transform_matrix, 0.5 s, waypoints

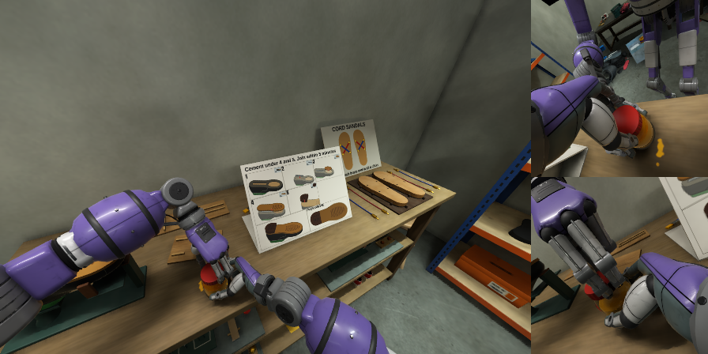R 457 93 31, -2 90 -44, 100 3 1, 59, tips 15 11 125, 23 89 129, 6 83 126, -10 43 56. L 460 92 84, 0 -1 -100, 66 75 -1, 51, tips 23 -12 125, 23 -80 126, 5 -76 125, -10 -43 56. Base. Camera 176 -11 534, 85 -10 -52, -12 -99 0
right matrix: -0.018 1.000 -0.025 0.457 0.435 0.030 0.900 0.093 0.900 0.006 -0.436 0.031; gripper: 0.059; thumb: 0.015 0.011 0.125; index: 0.023 0.089 0.129; middle: 0.006 0.083 0.126; ring: -0.010 0.043 0.056
left matrix: -0.749 0.663 -0.002 0.460 0.663 0.749 -0.014 0.092 -0.008 -0.012 -1.000 0.084; gripper: 0.051; thumb: 0.023 -0.012 0.125; index: 0.023 -0.080 0.126; middle: 0.005 -0.076 0.125; ring: -0.010 -0.043 0.056
base: 0.000 0.000 0.000

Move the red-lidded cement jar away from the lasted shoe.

right matrix: -0.024 0.999 -0.040 0.456 0.437 0.046 0.898 0.093 0.899 0.004 -0.438 0.031; gripper: 0.044; thumb: 0.016 0.059 0.109; index: 0.024 0.081 0.129; middle: 0.005 0.060 0.121; ring: -0.010 0.042 0.056
left matrix: -0.739 0.674 -0.003 0.460 0.674 0.739 -0.012 0.092 -0.006 -0.011 -1.000 0.084; gripper: 0.069; thumb: 0.018 -0.004 0.124; index: 0.023 -0.091 0.126; middle: 0.006 -0.089 0.125; ring: -0.010 -0.042 0.060
